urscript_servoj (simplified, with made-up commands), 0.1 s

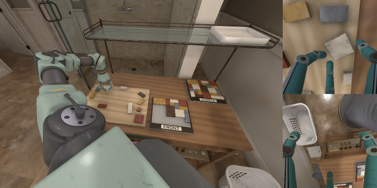R joints 90 59 -77 131 -124 125 119, 367 -264 235, 0 0 -100, 0 100 0, 142, tips 0 -82 147, 71 41 147, -71 41 147. L joints 60 90 -85 72 -104 78 21, 300 699 52, 0 0 -100, 45 90 0, 56, tips 0 73 147, 15 -9 146, -15 -9 147. Torso joints 326. Base. Head 47 46. Camera 79 61 622, 47 51 -72, 73 -68 0
right: servoj([1.5790, 1.0335, -1.3395, 2.2789, -2.1725, 2.1747, 2.0698])
right: rq_move(0)
right: set_thumb([0.000, -0.082, 0.147])
right: set_index([0.071, 0.041, 0.147])
right: set_middle([-0.071, 0.041, 0.147])
left: servoj([1.0513, 1.5706, -1.4870, 1.2491, -1.8125, 1.3674, 0.3698])
left: rq_move(154)
left: set_thumb([0.000, 0.073, 0.147])
left: set_index([0.015, -0.009, 0.146])
left: set_middle([-0.015, -0.009, 0.147])
set_torso([0.326])
set_base([0.000, 0.000, 0.0000])
set_head([0.8236, 0.7977])

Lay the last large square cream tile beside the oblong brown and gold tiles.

left: servoj([1.0477, 1.5707, -1.4900, 1.2512, -1.8077, 1.3559, 0.3756])
left: rq_move(155)
set_base([0.000, 0.000, -0.0001])
